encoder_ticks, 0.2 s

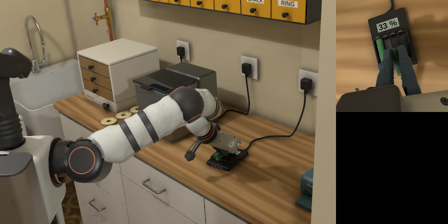R joints -34 119 83 -91 29 -128, 489 -473 60, 51 -34 -79, -55 -83 0, 12. Torso joints 766. Camera -808 -490 809, 90 12 -42, 9 -99 -9
1658,3405,2990,1016,2381,589,12,766

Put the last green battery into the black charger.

1622,3428,2955,1037,2339,587,0,766
